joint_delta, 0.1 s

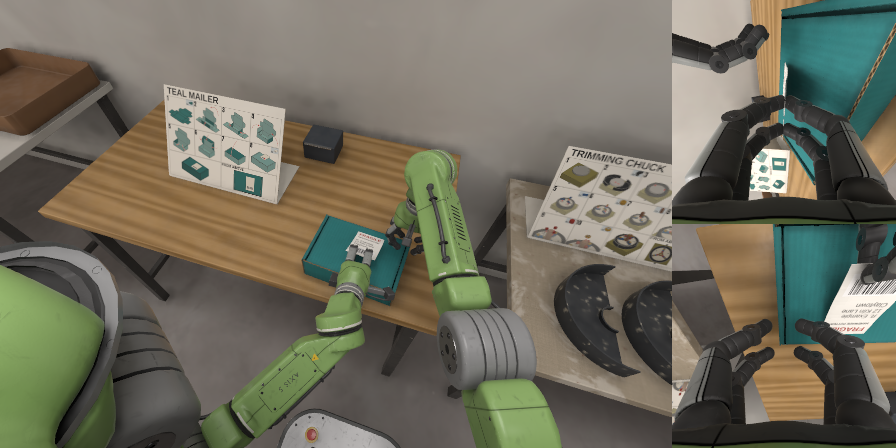R joints -21 13 61 27 40 -121 -23, 574 -11 922, 5 -1 -100, 8 100 0, 24, tips 19 -20 147, 18 20 147, -18 20 147, -18 -20 146. L joints -32 -26 15 111 -27 -59 62, 505 93 911, 89 7 -45, -45 0 -89, 0, tips 18 6 146, 18 -5 146, -18 -6 146, -18 5 146. Torso joints 746. Base. Camera 103 23 1584, 57 19 -80, 31 -95 0

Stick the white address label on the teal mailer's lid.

R467547455477481530516501i500500500m500500500r500501500 L499502489483491512513500t500488494i500518490m500517491r500483491 B500500500
